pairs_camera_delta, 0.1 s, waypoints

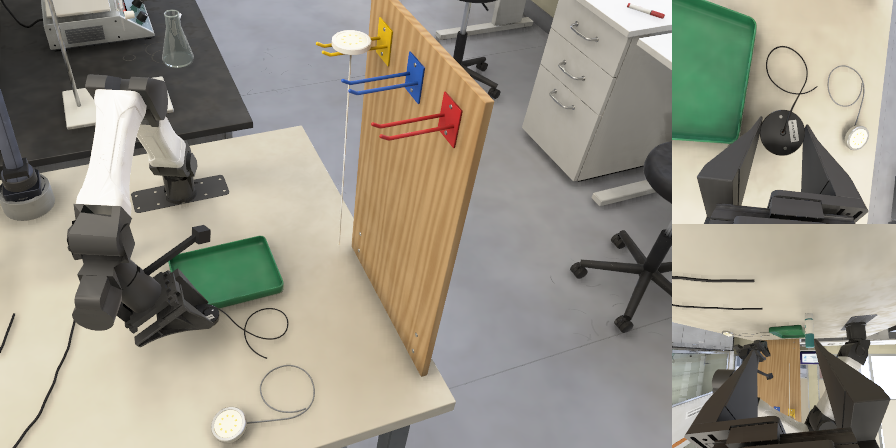R -592 42 1095, 76 43 48, -19 -56 80, 75. L -218 145 1078, 49 61 62, 32 53 -78, 54. Camera 932, 4 -72 -69

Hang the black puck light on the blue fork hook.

R: position x=+0 y=+0 z=+0 | L: position x=+0 y=-7 z=-7 rotation rx=-4.6 ry=-0.3 rz=-0.8 grip=-2
